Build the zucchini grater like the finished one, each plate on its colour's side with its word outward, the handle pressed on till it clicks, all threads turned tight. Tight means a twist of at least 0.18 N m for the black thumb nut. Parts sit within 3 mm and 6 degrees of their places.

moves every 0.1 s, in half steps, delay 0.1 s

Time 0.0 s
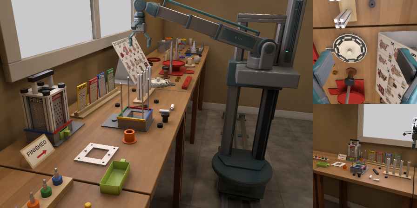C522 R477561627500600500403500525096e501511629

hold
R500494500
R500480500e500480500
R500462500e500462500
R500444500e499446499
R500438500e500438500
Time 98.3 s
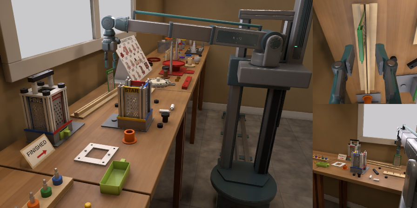C522 R438583601500600500595500468034e463528601

R500540500
R500536500
R500522500
hold
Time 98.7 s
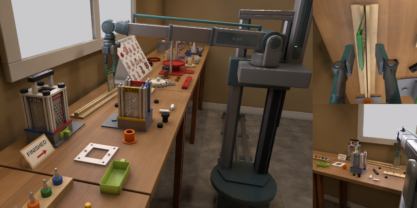C522 R438588601500600500595500468034e463533601

hold
R500502500500502500466
hold
hold
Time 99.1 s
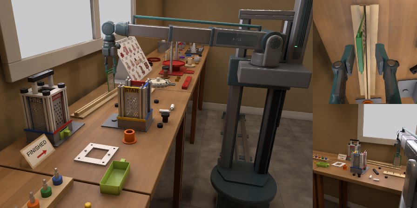C522 R438590601500600500595500468034e463534601

hold
hold
hold
hold
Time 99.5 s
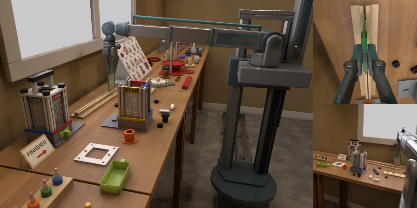C522 R438590601500600500595500467007e463535601

hold
hold
hold
R500476500
R499454499500498500500
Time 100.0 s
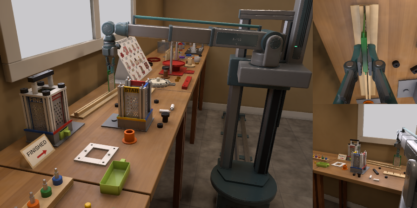C522 R438590601500600500595500467007e463535601

R499440493500492500500
R502444482500482500500
R507450461500460500500
R509452439500438500500
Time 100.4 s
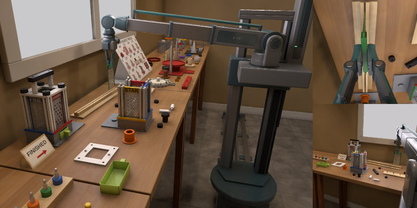C522 R438581599500600500596500473007e463527600

R514448418500416500500
R516446403500402500500
R518444393500396500500
R518440387500394500500
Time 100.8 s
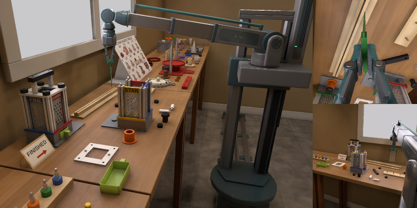C522 R441572586500600500598500521007e465520589

R520438386500394500500
R520438383500392500500
R520438383499392499500
R521440382499392499500
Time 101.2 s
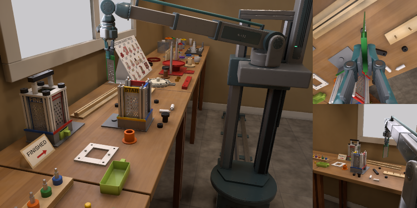C522 R444562566500600500567500574007e468511572

R520440383499392499500
R521442385500392500500
R523444383500392500500
R524444382500392500500
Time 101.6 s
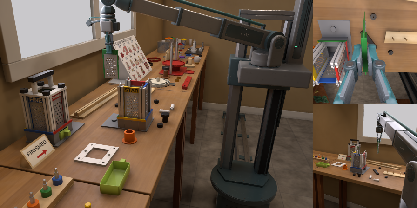C522 R448552546500600500510500600007e471502555

R528446384499392499500
R534450384499392499500
R544458388499392499500
R553468396500394500500
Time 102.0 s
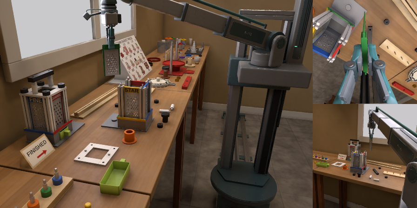C522 R453543527500600500449500586007e475494537

R560484412500400500500
R564494427500408500500
R559504446499422499500
R550510459499438499500
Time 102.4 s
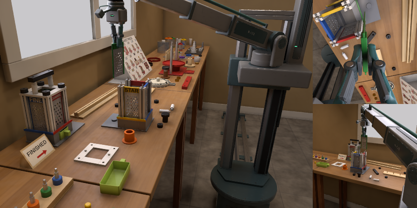C522 R463540512500600501410500544007e483490523

R532520476500460500500
R516526488
R504522496
hold
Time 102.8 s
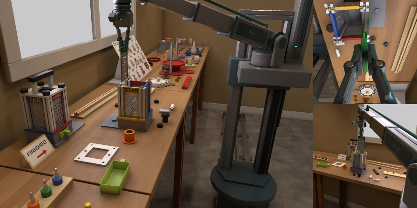C522 R469543508500600501403500523007e490493519

hold
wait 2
R499506499494500500500
R499512499492500500500
R499520499
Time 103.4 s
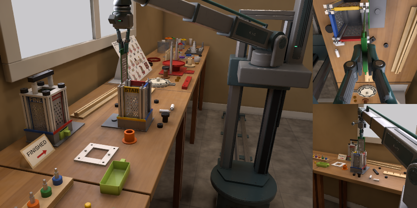C522 R469544508500600500403500523007e490494519

R499524499
R499540499
R500558497
R499592496
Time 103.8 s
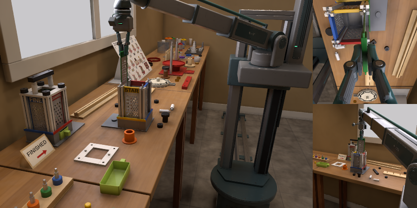C522 R468547508500600497403501523007e490497520

R496622493
R496632490
R496634490
R496626490
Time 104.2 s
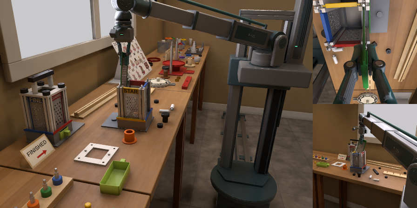C522 R469559509500600498403501523006e490508520

R496614490
R493506493500500500500
hold
hold
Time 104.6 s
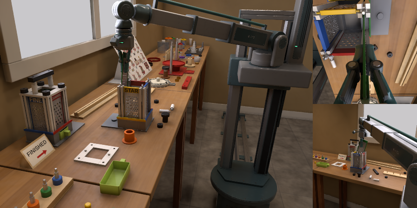C522 R469564509500600498403501523001e490513521

R497508497
hold
R497506497
hold
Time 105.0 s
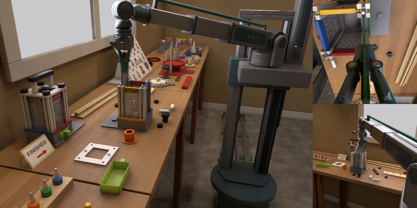C522 R469564509500600498403501523001e490513521

R499502499
hold
R500500500
R500490500
R500476503
